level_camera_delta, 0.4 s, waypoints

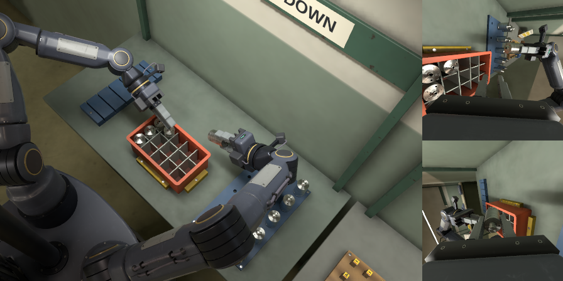R 58 959 540, -63 49 61, 35 87 -34, 35. L -95 967 597, 63 50 -60, 36 -87 -35, 21. Base. Camera 1138, 2 87 49, 100 -3 0

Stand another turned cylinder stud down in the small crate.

R444488493525499526467 L501483492474500473500 B500500500
